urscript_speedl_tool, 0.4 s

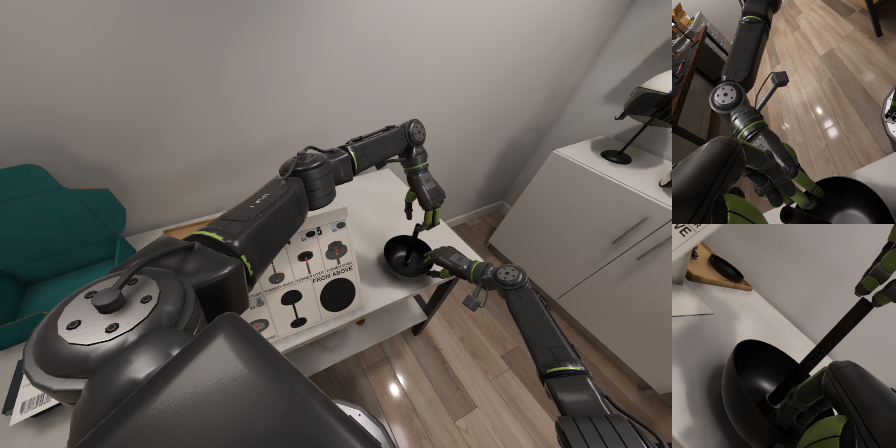R 274 623 397, -23 93 29, -57 -37 74, 0, tips 14 38 124, 23 50 124, 6 52 125, -10 43 56, -22 41 51. L 216 471 456, 0 100 1, -54 -1 84, 30, tips 15 -25 124, 23 -70 125, 6 -70 125, -10 -41 66, -21 -39 59. Base. Head 37 46. Camera 673, 0 73 69, 100 0 0

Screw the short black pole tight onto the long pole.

speedl(in_tool([0.000, 0.000, 0.000, 0.00, 0.00, 0.00]), a=5) # right
rq_move(254) # right
set_thumb([0.000, 0.000, 0.000]) # right
set_index([0.000, 0.000, 0.000]) # right
set_middle([0.000, 0.000, 0.000]) # right
set_ring([0.000, 0.000, 0.000]) # right
set_little([0.000, 0.000, 0.000]) # right
speedl(in_tool([0.086, 0.173, -0.075, -0.09, -0.02, 0.21]), a=5) # left
rq_move(194) # left
set_thumb([-0.003, -0.005, 0.000]) # left
set_index([-0.001, 0.006, -0.001]) # left
set_middle([0.000, 0.001, 0.000]) # left
set_ring([0.000, 0.000, 0.000]) # left
set_little([0.000, 0.000, 0.001]) # left
set_base([0.000, 0.000, 0.000])
set_head([0.00, 0.00])
